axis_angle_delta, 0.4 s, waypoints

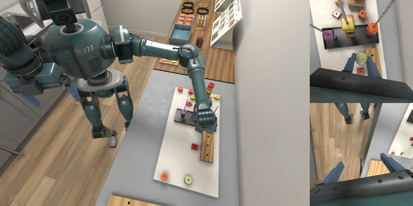R 416 -2 1292, 0 0 -100, 0 100 0, 110. L 449 532 977, -25 27 -93, 72 69 0, 33. Base. Camera 742 250 1659, -57 9 -81, 18 98 -1

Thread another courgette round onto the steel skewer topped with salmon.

right position: 0.0 0.0 0.0
left position: -2.0 4.2 8.3; rotation: 0.00 0.04 1.00 13.5; gripper: 3.0
base: 0.0 0.0 0.0
